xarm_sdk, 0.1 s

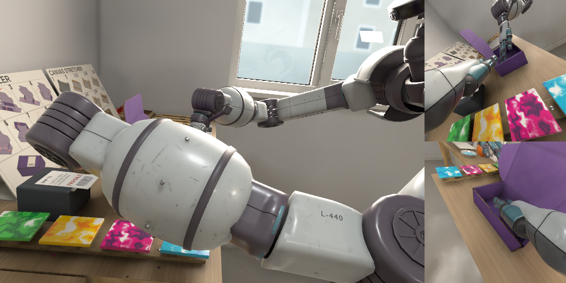R 693 -45 852, -27 18 -95, 81 58 -12, 35, tips 73 128 92, 38 177 119, 6 188 127. L 850 248 908, 3 -20 -98, -10 98 -20, 35, tips 74 -128 92, 37 -177 119, 6 -189 125. Base. Camera 670 816 1227, -2 -96 -28, -99 0 10
right.set_servo_cartesian([693.5, -45.4, 852.1, -172.6, -17.5, 123.3])
right.set_gripper_position(247)
right.move_thumb(72.8, 127.8, 92.1)
right.move_index(37.6, 177.2, 118.9)
right.move_middle(6.4, 188.3, 126.8)
left.set_servo_cartesian([849.9, 248.3, 907.5, -168.6, 0.4, -174.3])
left.set_gripper_position(251)
left.move_thumb(73.6, -127.7, 91.8)
left.move_index(36.6, -177.4, 119.2)
left.move_middle(6.0, -189.2, 125.4)
base.move(0.0, 0.0, 0.0)

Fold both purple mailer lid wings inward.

right.set_servo_cartesian([688.8, -48.1, 839.4, -166.7, -18.0, 120.9])
right.set_gripper_position(142)
right.move_thumb(72.9, 128.0, 92.0)
right.move_index(37.5, 177.4, 119.7)
right.move_middle(-1.8, 166.3, 145.1)
left.set_servo_cartesian([807.4, 244.8, 906.6, -167.9, 0.2, -166.8])
left.move_thumb(72.6, -127.7, 91.8)
left.move_index(37.5, -177.5, 119.1)
left.move_middle(6.0, -189.2, 125.3)
base.move(-0.1, 0.0, 0.0)
